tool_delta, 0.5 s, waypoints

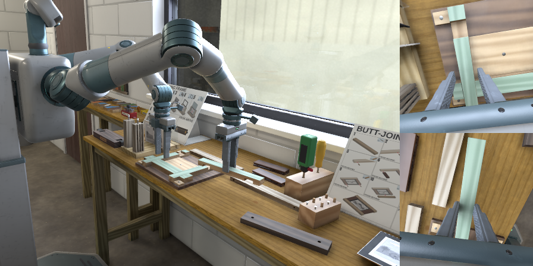R 123 447 1087, 1 100 0, -64 0 -76, 32. L -145 479 1296, 1 100 0, 66 0 -75, 51. Base. Camera 529, 1 28 96, 100 -4 0

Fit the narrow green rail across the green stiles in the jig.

R372460495499499508490 L526462395500500500500 B500500500
